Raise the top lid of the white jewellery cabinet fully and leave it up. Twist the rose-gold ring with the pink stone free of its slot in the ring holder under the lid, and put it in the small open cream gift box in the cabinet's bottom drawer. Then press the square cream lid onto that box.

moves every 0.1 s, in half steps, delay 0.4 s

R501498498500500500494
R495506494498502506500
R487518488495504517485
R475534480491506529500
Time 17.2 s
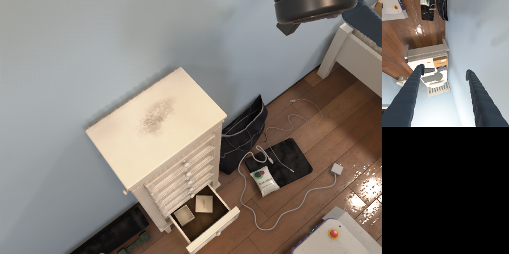C565 R575639390548564560449465579190e602509286

R465552470487510540484
R454564465485514548500
R447568462483518553483
R443570461483520553500
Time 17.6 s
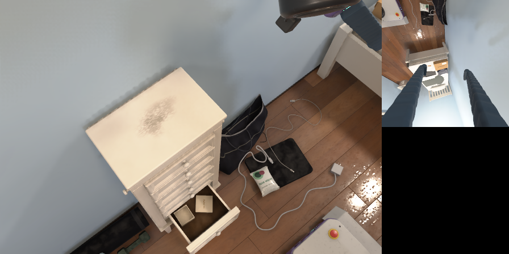C565 R570645387540574555458462582165e606508286

R439574460481522553481
R433578460481524553500
R432580462482526551481
R432582462481530548500
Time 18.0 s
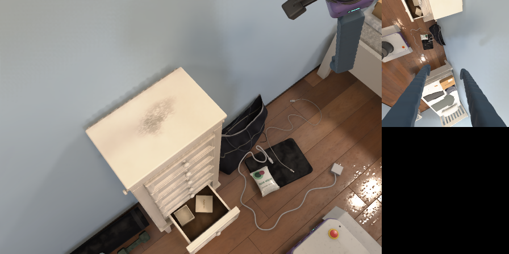C565 R558661379517589542485460590133e614505286

R431582460481530547480
R430584461482530543500
R431584460484532539480
R429584459487532536500
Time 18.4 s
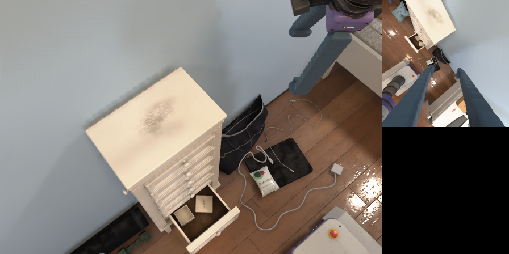C565 R545677373495595531514469594104e615506289

R431584460490530532479
R445570462492524525500
R465546472495516517500
R474530475499510510500
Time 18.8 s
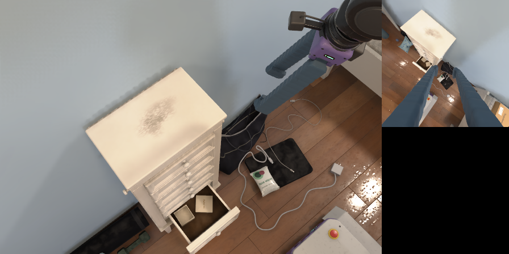C565 R528697364474593525545489588063e607510297

R479524474500508508500
R479524481500508506500
R479522485500508506500
R478522485500508506481
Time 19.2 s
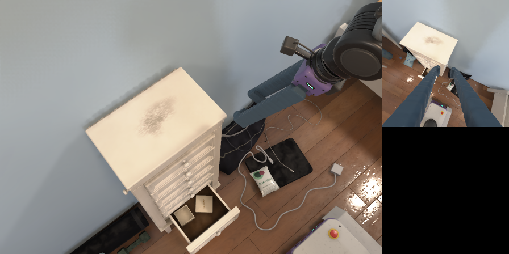C565 R521707360466591525555497583049e597515302

R464540474501512511500
R446566466503520516500
R436578463507522517500
R438576464512520516500
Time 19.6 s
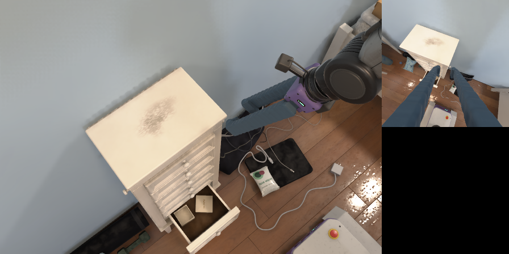C565 R517712357464589528561499580049e590519303

R446566466516518516500
R448558471520514517500
R453552475521512515500
R466538481519508512500
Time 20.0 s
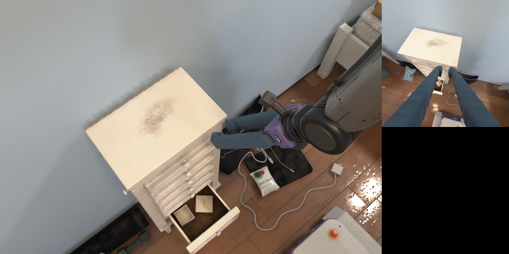C565 R504728350460583538572503569030e565534300

R481520488514504509500
R492508493507502504500
hold
hold
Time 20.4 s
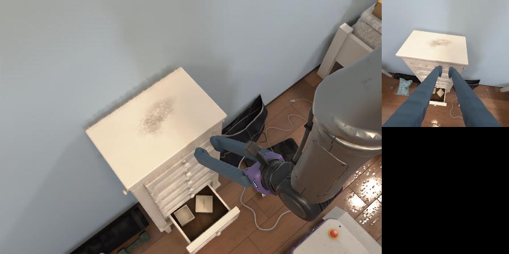C565 R494740345457573553578501563030e541554288

hold
hold
hold
R501494498
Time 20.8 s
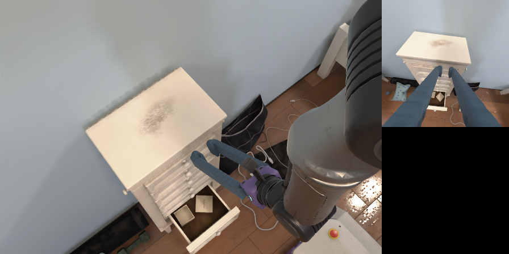C565 R493741344456571555579500562030e537558285

hold
hold
hold
R491498510
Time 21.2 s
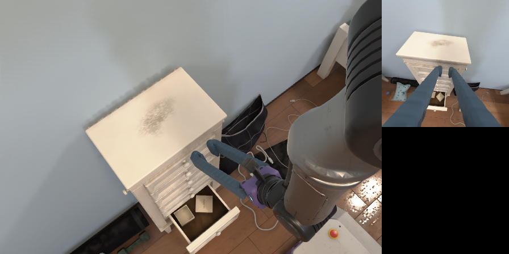C565 R493741344456571555579500562030e537558285

R483498520
R483490520
R488478513
R496460507
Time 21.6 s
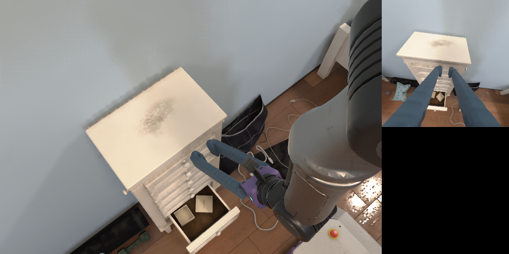C565 R492741344456571555579500562030e538558286

R496444505
R491426510
R487416515
R480406525
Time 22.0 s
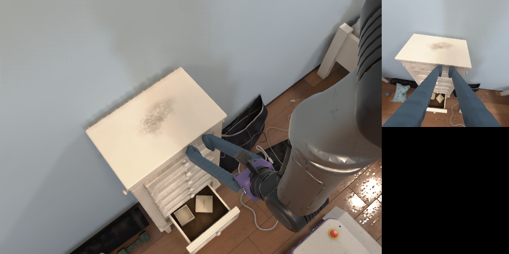C565 R490738347457571555579500562030e541554288

R470396535
R463398545
R457404551
R450414560
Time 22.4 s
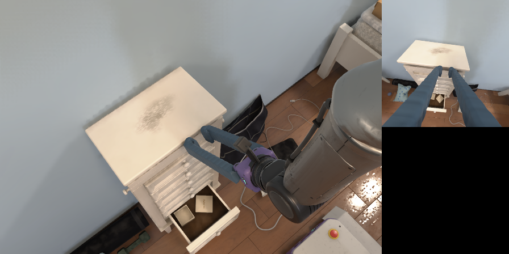C565 R488722349457572554578500562030e554539286

R444424566
R439434573503500503500
R436446576
R431458581
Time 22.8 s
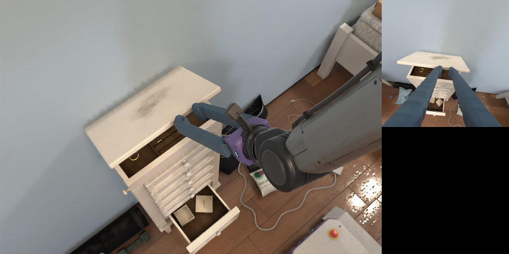C565 R482701358457572555578500562030e569527287

R430472583
R433490580
R437504573
R447516561
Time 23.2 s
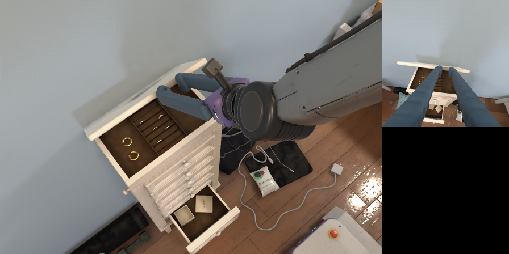C565 R471685371457571555578500562030e575523290

R457526549
R466528542
R474524536
R476504528
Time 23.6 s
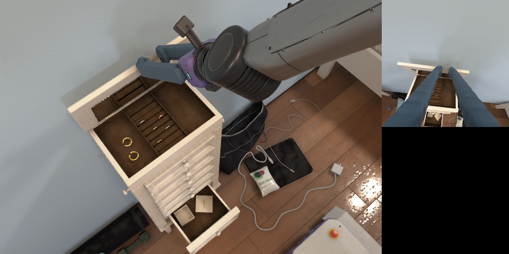C565 R460679384456570556579500562030e574526296

R484492518
hold
R496494505
R500494500
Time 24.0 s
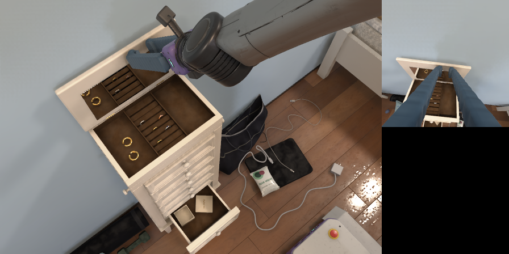C565 R454683392457571555579500562030e569531300

hold
R503496497500498500497
R508502488500492500500
R515506479499484502500
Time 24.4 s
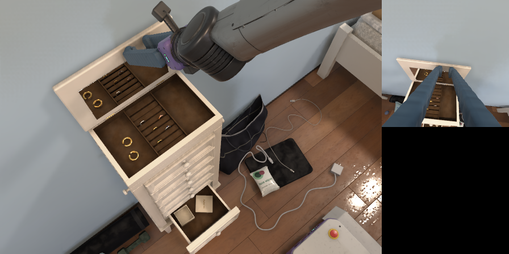C565 R453683394456571556578500562030e568532301

R515508479499482502500
R512512483498482499500
R507512485498484499500
R508512488500484500500
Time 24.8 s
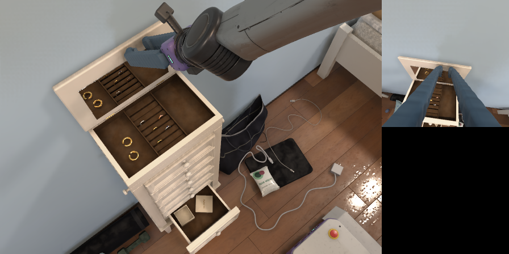C565 R454683392453570553575500566027e570531302

R508508488500484500496
R505508489500486500500
R505510491498486499500
R502510492498484499500
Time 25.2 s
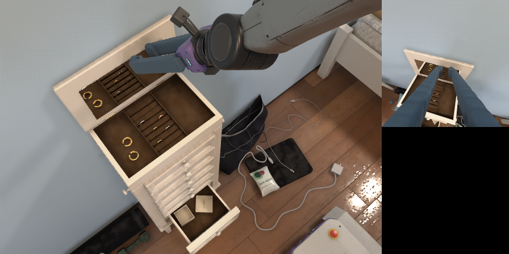C565 R456687388446570546565500576027e573530305

R502510492500484500500
R501512490500484500500
R502514488500482500495
R503516490500480500500
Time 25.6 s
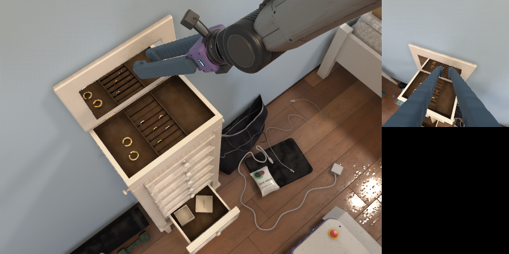C565 R457689387442571541557500582023e575530308

R503516490499480502500
R502518488499478502500
R502520486500474500500
R504524487498472499495
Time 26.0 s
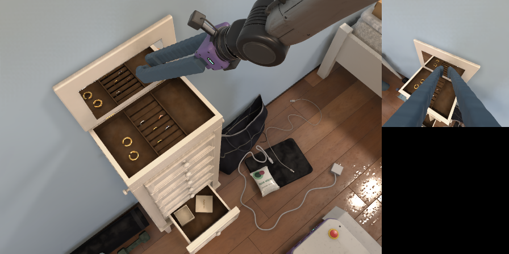C565 R457693385438571533546499589018e576531313

R503528484497468501500
R503532482499464502500
R503534482500462500500
R504540480498458499500
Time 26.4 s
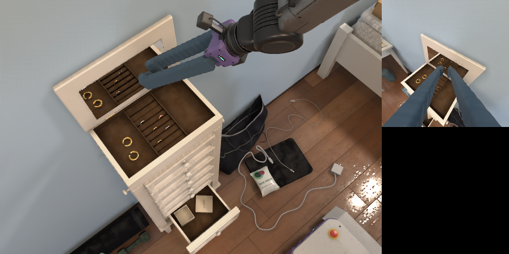C565 R457698383433571522530499595013e577535321

R502544482497456501500
R503546482499452502500
R502546482499452502500
R502548482499452502500
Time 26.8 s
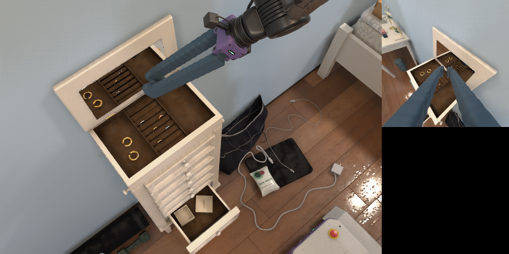C565 R457706379430571502503499600013e576543333

R501548484499452502500
R503546484497456501500
R503542484499460502500
R502530488499470502500
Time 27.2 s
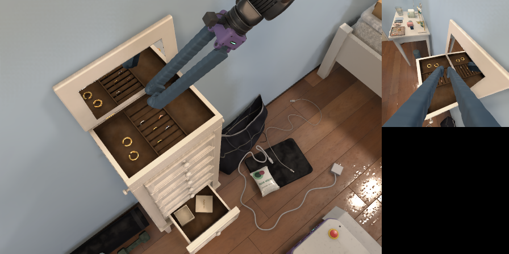C565 R458719376434571475464500593013e573558348

R500518492499480502500
R502508494
R501500498501498503500
hold
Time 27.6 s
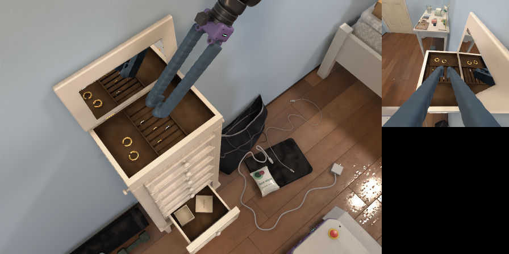C565 R458728373444571457440501580013e568576358

hold
R503508499
R503518499
R503522499
